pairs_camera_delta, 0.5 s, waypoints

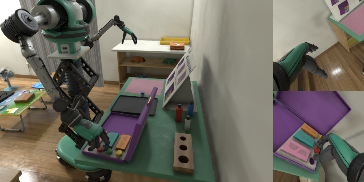R -152 224 732, 12 90 43, 95 1 -30, 34, tips 14 23 124, 24 72 125, 7 71 125, -10 42 58, -22 41 53. L -67 -425 1606, 2 89 45, -97 -9 22, 96, tips 15 12 123, 21 -106 124, 4 -106 125, -13 -107 122, -28 -104 102. Base. Camera 1358, -2 -90 -45

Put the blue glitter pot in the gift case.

R: position x=+15 y=-47 z=+15 rotation rx=-0.1 ry=+0.1 rz=-0.1 grip=+2 thumb thumb_x=+1 thumb_y=-1 thumb_z=+0 index index_x=+0 index_y=+0 index_z=+0 middle middle_x=+0 middle_y=+1 middle_z=+0 ring ring_x=+0 ring_y=-3 ring_z=+7 little little_x=+1 little_y=-2 little_z=+5 | L: position x=+0 y=+0 z=+0 | base forward=+0 left=+0 turn_left=+0.0
